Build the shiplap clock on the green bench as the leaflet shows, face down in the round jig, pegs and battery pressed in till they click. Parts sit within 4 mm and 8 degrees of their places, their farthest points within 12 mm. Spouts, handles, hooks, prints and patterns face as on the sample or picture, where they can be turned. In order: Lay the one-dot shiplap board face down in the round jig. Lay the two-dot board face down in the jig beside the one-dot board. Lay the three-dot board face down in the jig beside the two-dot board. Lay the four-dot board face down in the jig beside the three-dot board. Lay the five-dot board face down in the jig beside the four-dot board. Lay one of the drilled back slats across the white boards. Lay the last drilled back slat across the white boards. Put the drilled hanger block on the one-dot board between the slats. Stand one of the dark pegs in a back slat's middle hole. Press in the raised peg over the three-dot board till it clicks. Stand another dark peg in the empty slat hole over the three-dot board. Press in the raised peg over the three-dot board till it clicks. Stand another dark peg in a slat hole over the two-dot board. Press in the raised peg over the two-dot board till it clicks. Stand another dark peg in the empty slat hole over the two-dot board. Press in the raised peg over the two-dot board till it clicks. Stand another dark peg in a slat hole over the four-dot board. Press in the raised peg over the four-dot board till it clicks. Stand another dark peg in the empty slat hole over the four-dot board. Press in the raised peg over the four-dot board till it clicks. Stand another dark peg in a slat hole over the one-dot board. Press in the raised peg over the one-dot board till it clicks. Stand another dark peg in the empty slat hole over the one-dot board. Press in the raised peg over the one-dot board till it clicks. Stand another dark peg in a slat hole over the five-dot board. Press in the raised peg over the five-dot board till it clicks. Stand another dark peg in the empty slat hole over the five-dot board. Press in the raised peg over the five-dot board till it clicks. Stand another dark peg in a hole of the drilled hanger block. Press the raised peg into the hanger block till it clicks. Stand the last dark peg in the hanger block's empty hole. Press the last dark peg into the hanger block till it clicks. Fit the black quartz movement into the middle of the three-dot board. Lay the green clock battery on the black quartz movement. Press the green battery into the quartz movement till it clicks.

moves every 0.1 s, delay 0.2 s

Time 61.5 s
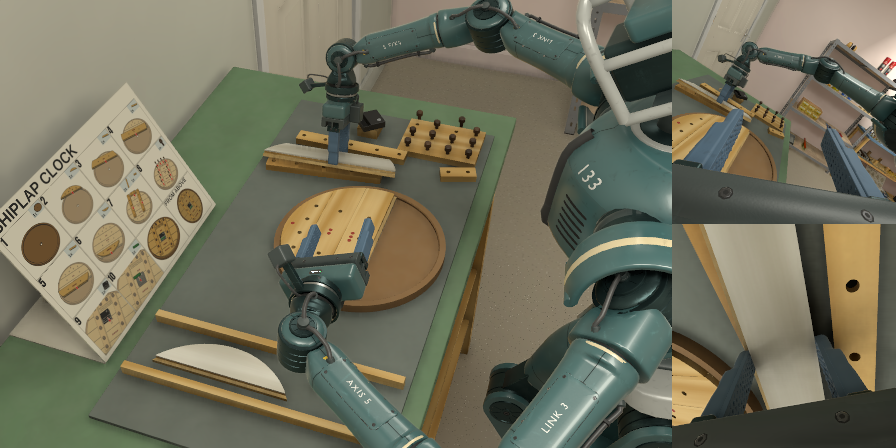C543 R498757582493595470530530590058e571679582 L500697464524499597591466477076e538702356

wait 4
R501492502
R501482503
R502470497499501500500e507479504
R503464485497501500500e510477506
R504465471491503499500e510482506
R505470460486504497500e509491505
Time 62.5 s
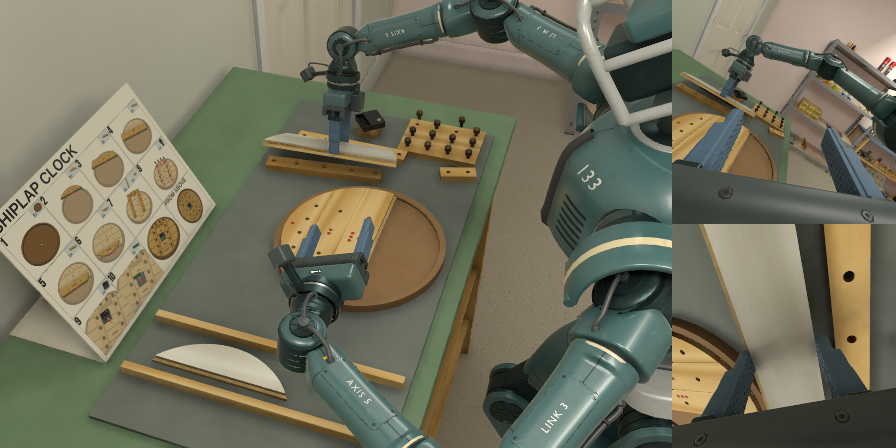C543 R499748582493595469531531590058e572675583 L500697464524500597591466477076e538702356

R505475454482505497500e507497505
R504477453480506497500
R504478453480506497500
R504478454480506496500
R503478454479506496500
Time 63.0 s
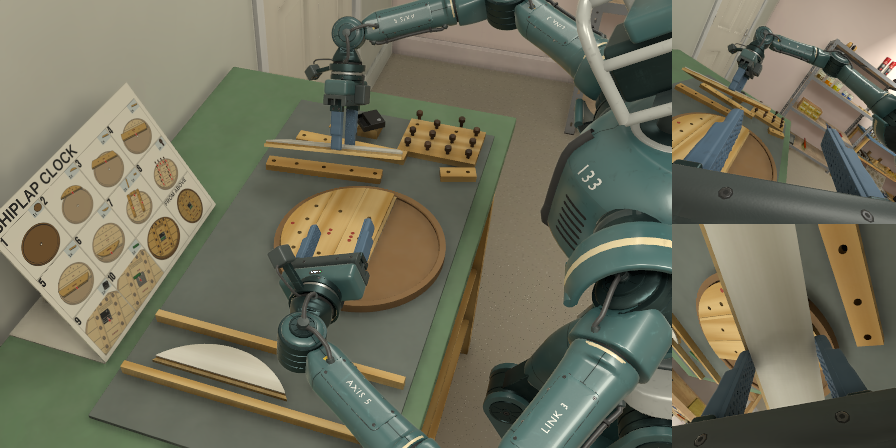C543 R501733559493583444540553574058e577670586 L500697464524499597591466477076e538702356

R503478454479506497500 L500500500500500501503
R503478454480506497500 L497502502502500508500
R503476454480506497500 L495503503504500516500
R503477456480506497500e505506503 L494504504506500525500
R503477456479506497500e503506502 L493504504508500532500
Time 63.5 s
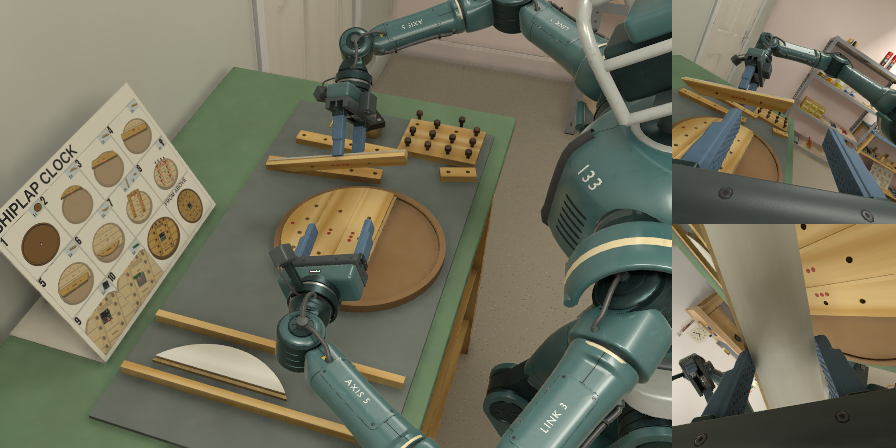C543 R503721534490557419551573545058e581673589 L500697465524500597594474476079e538703357

R503477455479506496500 L494504506509500536500
R503477456480506496500 L495504507509499537500e497511509
R503476456480506497500 L497503509509499538500e497510509
R503476457480506497500 L499502510509500537500
R502477457482506498500 L500501512508500534500
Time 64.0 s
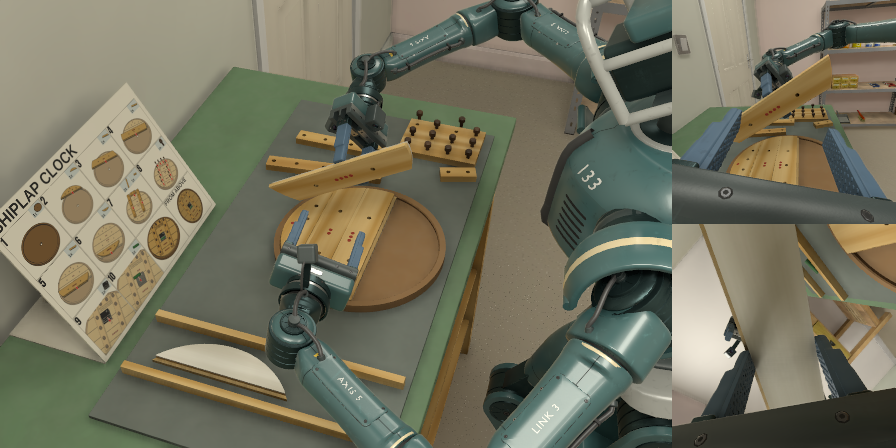C543 R505709511483525405560579510058e582678589 L496700468524500597590536477079e536709362

R502478457485505498500 L501501516507500530500
R503482465491503499500 L504501521505499518500
R503487474496501500500 L506500524502500507500
R502493486498500500500 L505500517500500501500
hold
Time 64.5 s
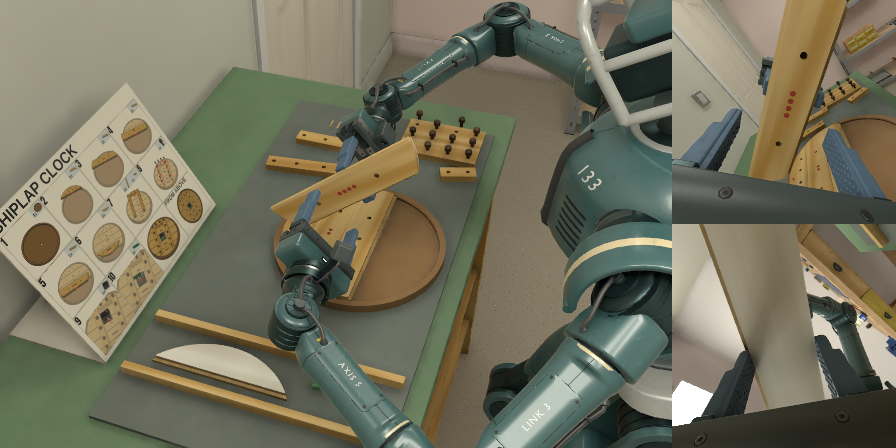C543 R506698490476501403563577485058e579685588 L497700477524500597562577485079e534715369

R500500500 L500500500
hold
L500500501
L501501506
L503502512
L504502514
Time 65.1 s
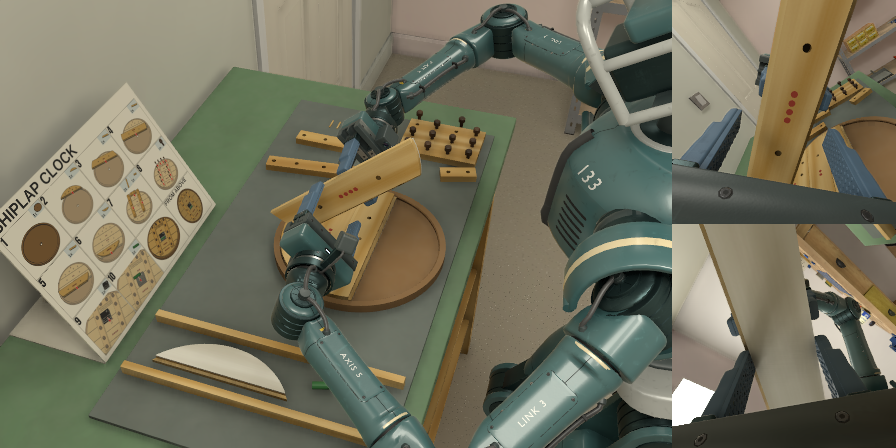C543 R506697487476500403563576484058e578686587 L498700480524500597562577484079e533715371

L504501514
L503500512
L502499509
L501500505
hold
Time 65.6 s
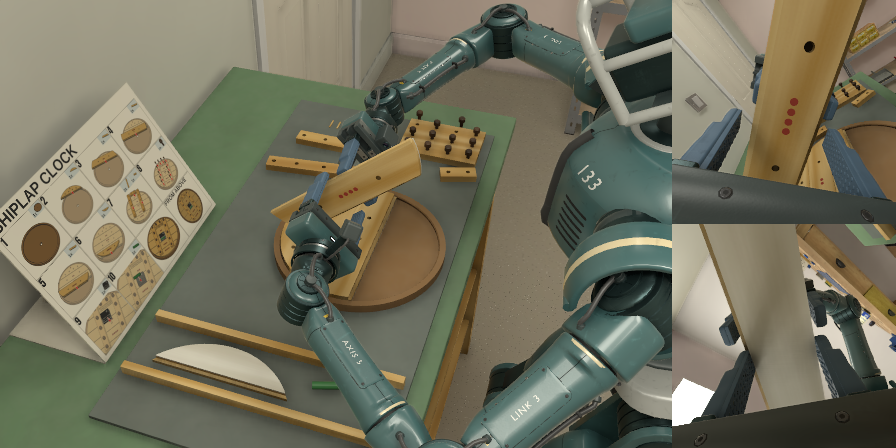C543 R506697488476500403563576484058e578686587 L500701487525500597562577484079e531717375

hold
L500500500500500500460
L500500500500500500460
L500500500500500500460
L500500500500500500460
L500500500500500500460
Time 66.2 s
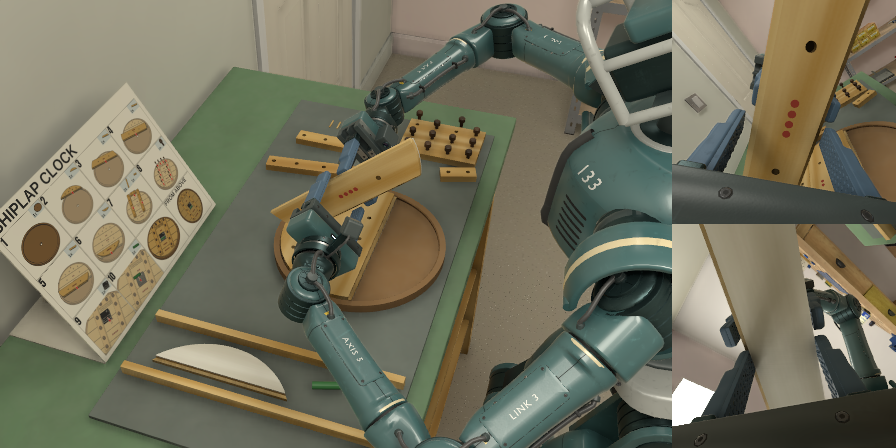C543 R506697488476500403563576484058e578686587 L500701488524500597562577484068e531717376

L500500500500500500490
L500500500500500500490
L500500500500500500490
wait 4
R500500500500500500518
hold
hold
hold
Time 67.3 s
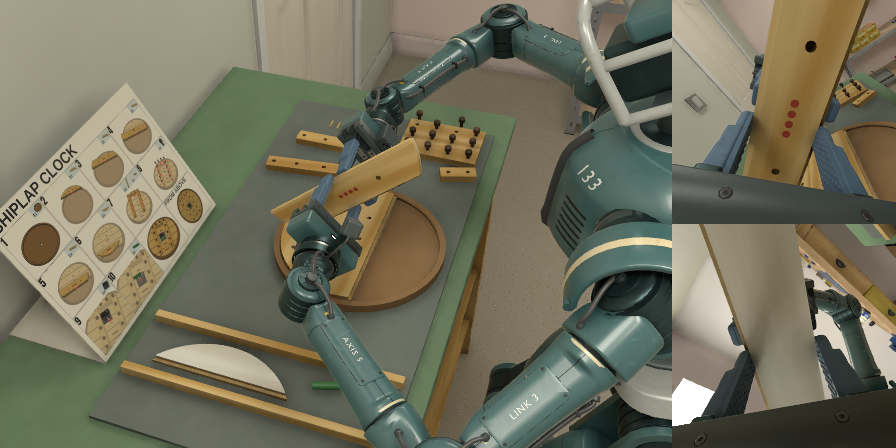C543 R506697488476500403563576484058e578686587 L500701488524500597562577484058e531717376

hold
hold
R501500506 L500495497
R504500517 L500488493
R509500531 L503493498497499500500
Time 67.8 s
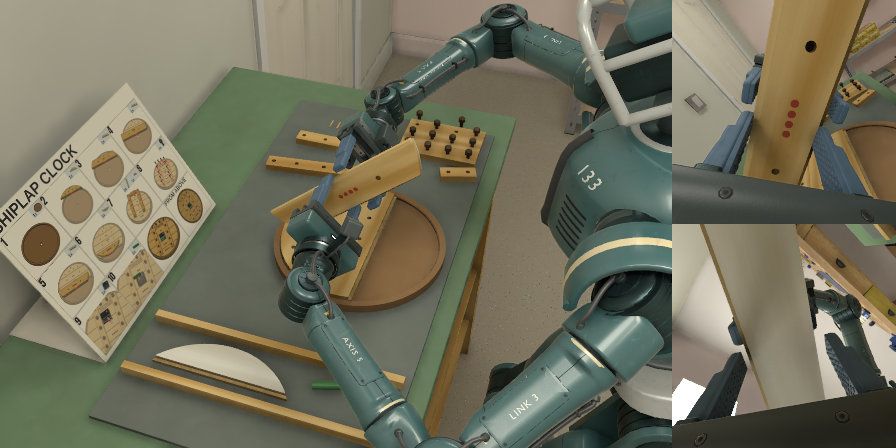C543 R506697488476500403563576484076e578686587 L500701488524500597562577484058e531717376

R515500541 L510510511491496499500
R519500548e537492516 L514523520484493498500e491478494
R522499550e538491515 L513526520479491497500e486465494
R523499550 L510525516477490497500
R524500550 L509524514476490497500
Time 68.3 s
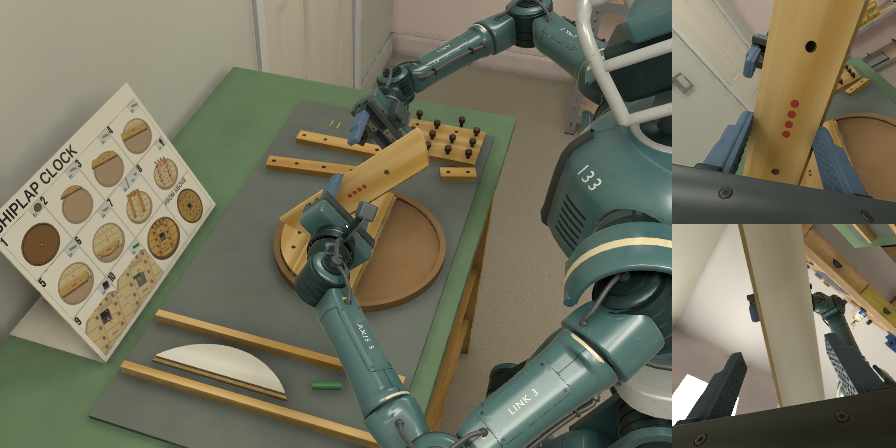C543 R513697507475500403562576484076e591684593 L504705492518517597565572476058e529711373

R524500549 L509524513475490497500
R524500550 L509524512475489497500
R524500549 L508524512475489497500
R524500548 L508524512475489497500
R521500542 L508524511476489497500
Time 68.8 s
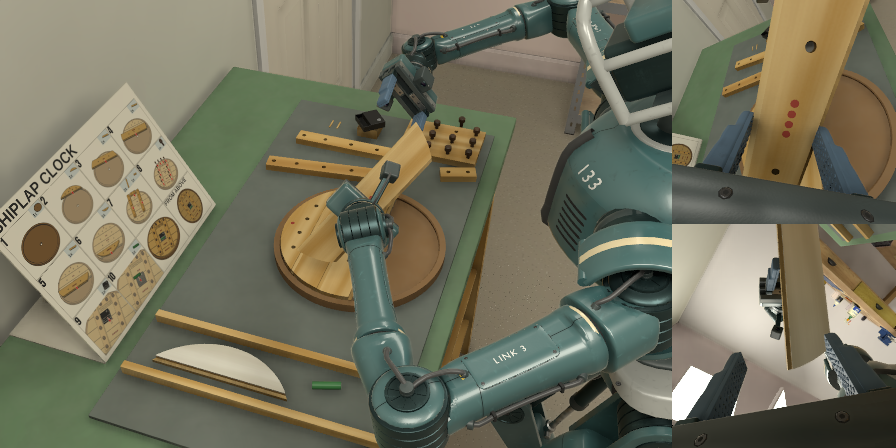C543 R526697534475500403562577484076e611681598 L509718499501557582574554461058e519687378

R516500534 L509523511476489497500
R510500521 L508522510476489497500
R505500509 L509523510475489497500
L509522509475489497500
L510522509476489497500
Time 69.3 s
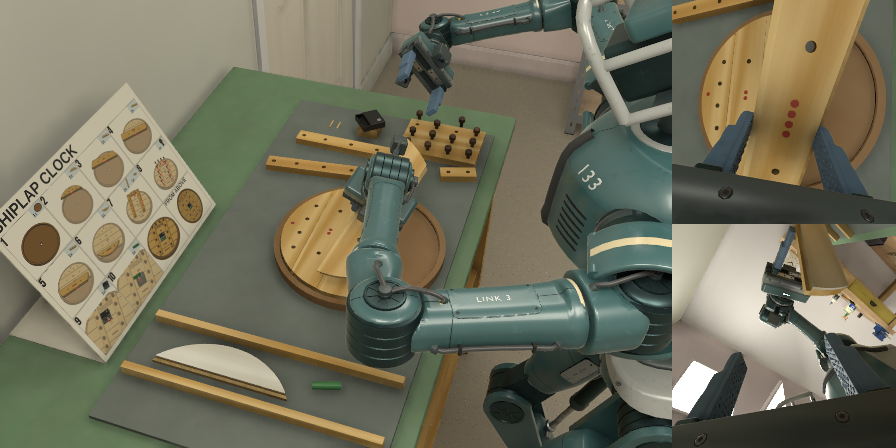C543 R535697552476499403562577484076e621680598 L513730505492588547585531458058e512676402

L511524509477489497500
L512527511478490497500
L510529510484493498500
L507528507
L503521503499500500500
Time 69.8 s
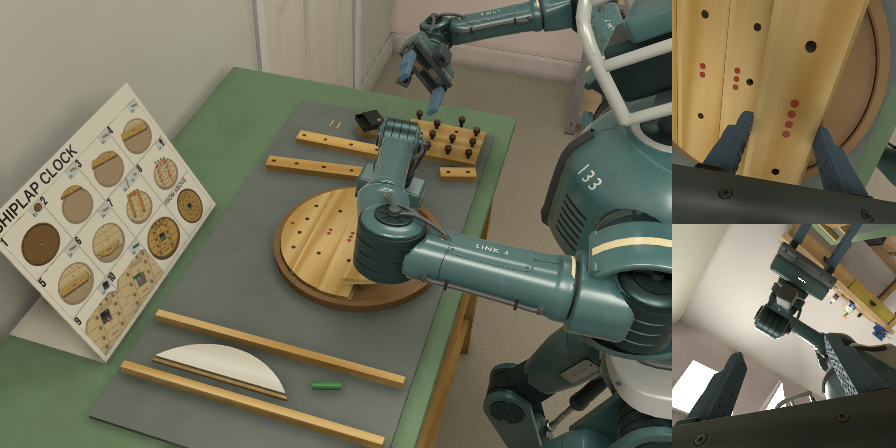C543 R535697552476499403562577484076e621680598 L518744510492600505594509467058e515674432

hold
hold
L500500500
hold
L500503500
L500508501
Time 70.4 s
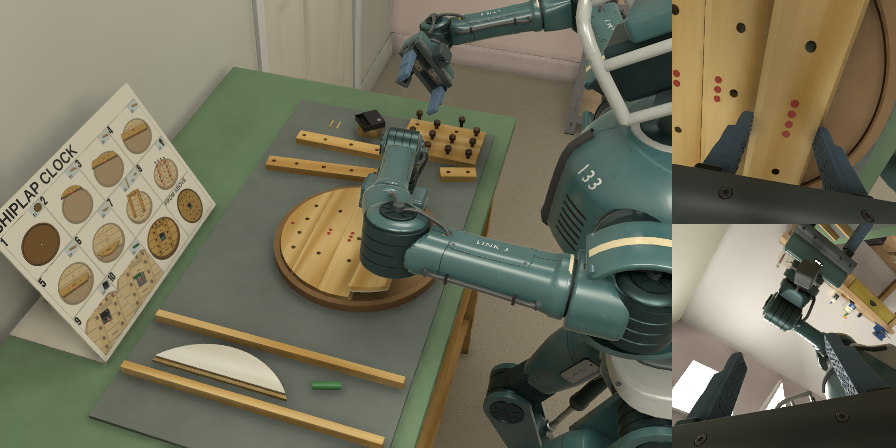C543 R535697552476499403562577484076e621680598 L520751511492600502594508467058e517678438

L500511501500499500500
L500510501
L500508500501500500500
L501506500
L500504500
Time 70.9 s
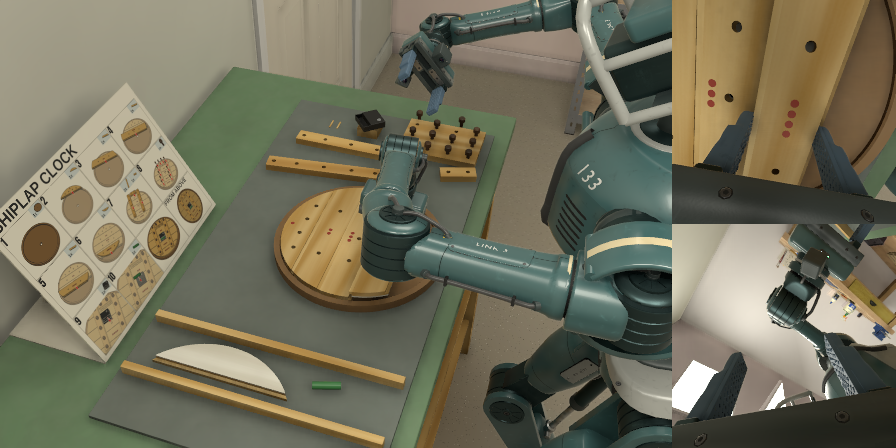C543 R535697552476499403562577484076e621680598 L520755512492600501594508468058e518681439

hold
L499501500
hold
hold
hold
L500501501500500500510
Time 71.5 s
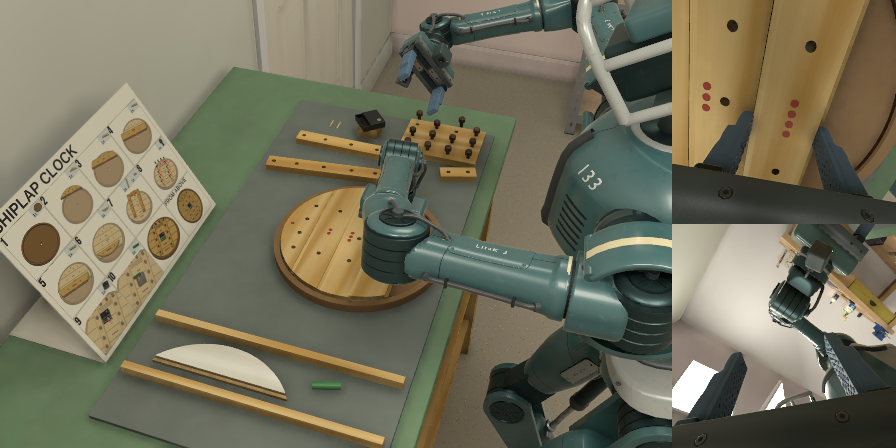C543 R535697552476499403562577484076e621680598 L519757512492600502594508468058e518682439

L500501501500500500508
L500500500
hold
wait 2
L500489500
L497478498
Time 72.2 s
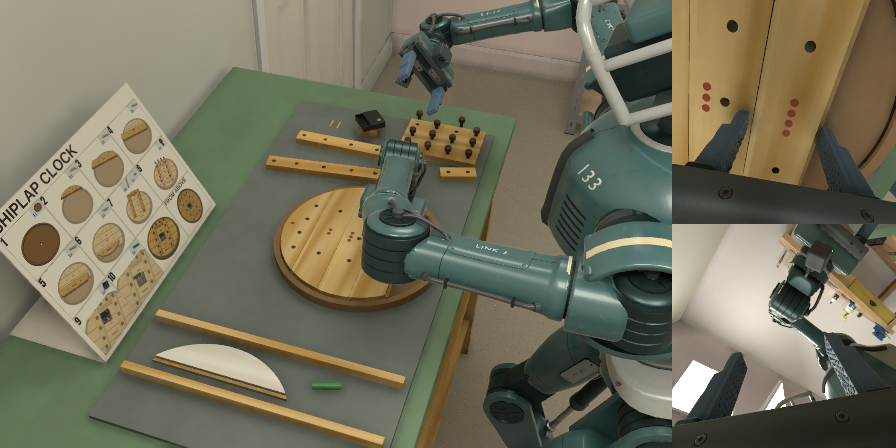C543 R535697552476499403562577484076e621680598 L519757512492600502594508468066e518682439

L487472490500497500500
L476473480500493500500
L468481473500485499500
L464490470501478499500
L463497469501474498500
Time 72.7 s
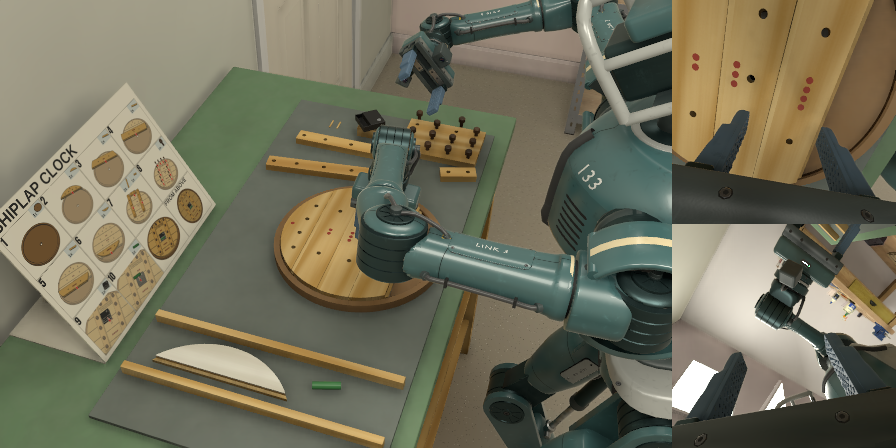C543 R535697552476499403562577484076e621680598 L513745506492600502596508475066e515675431

L463499468500473498500
L463500468500473499500
L463500469501473499500
L463500469501473499500
L463500468500472498500
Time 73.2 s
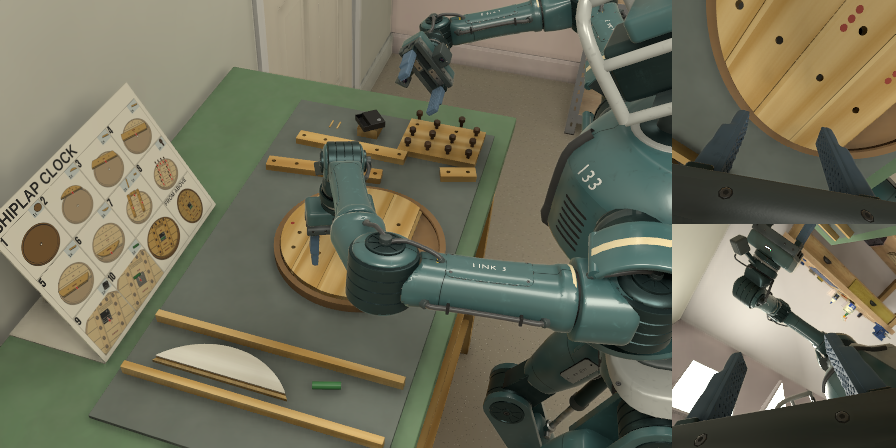C543 R535697552476499403562577484076e621680598 L495744491494600500598506518066e512675419

L464500468500473498500
L464500468500473499500
L464500469500473499500
L464500469501473499500
L462501469501473499500
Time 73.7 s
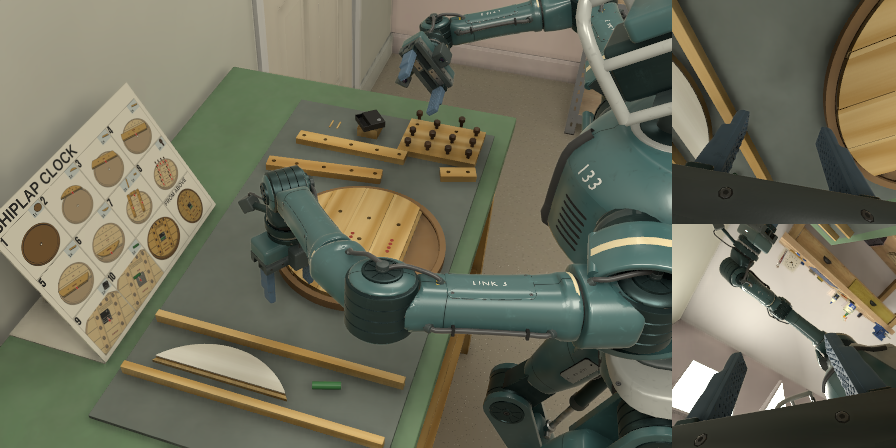C543 R535697552476499403562577484076e621680598 L475743474497600499577503564066e512676410

L463502469500474499500
L463505469500479499500
L464510471500485500500
L476517480500492500500
L488520491
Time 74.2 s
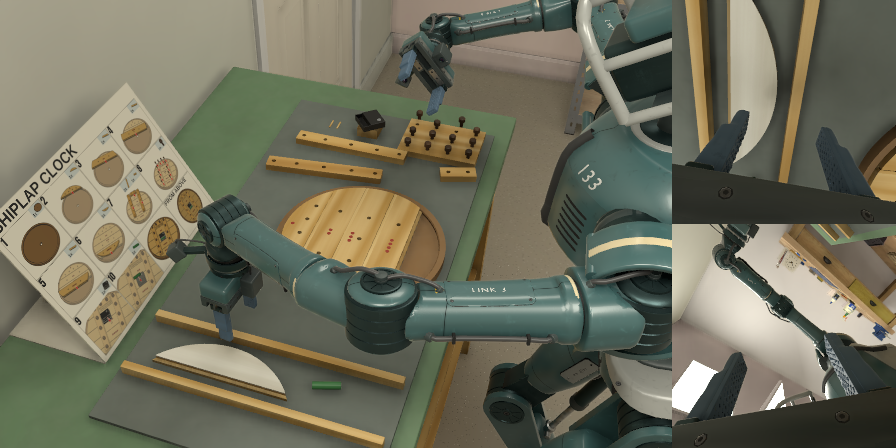C543 R535697552476499403562577484076e621680598 L456744457501600499540500592066e512679409

L496514498
L499506500
hold
hold
hold
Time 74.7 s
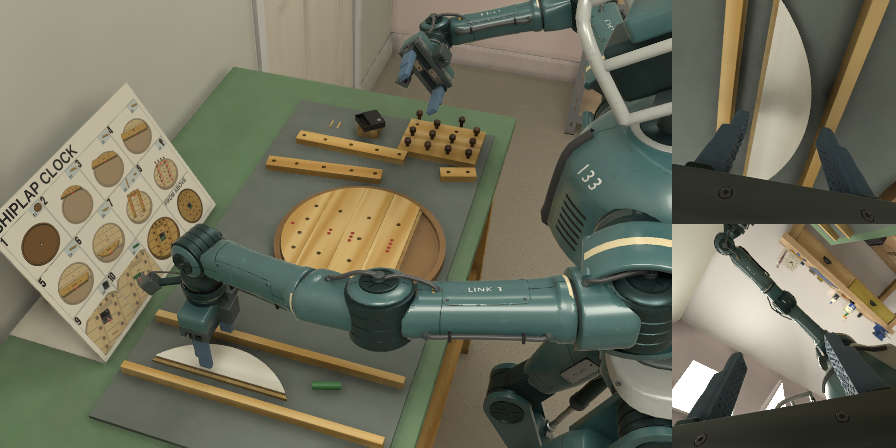C543 R535697552476499403562577484076e621680598 L449751451501600499533500594066e512684414

hold
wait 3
L500507500
L500514500
L500517500
L500515499
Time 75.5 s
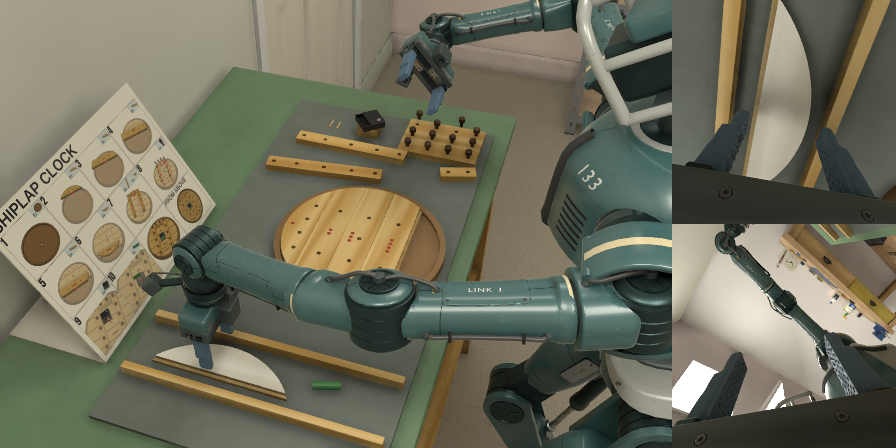C543 R535697552476499403562577484076e621680598 L449754452501600499533500594066e512686414

L500512500500500501500
L500510500
L500506500
L500502500
L500500500
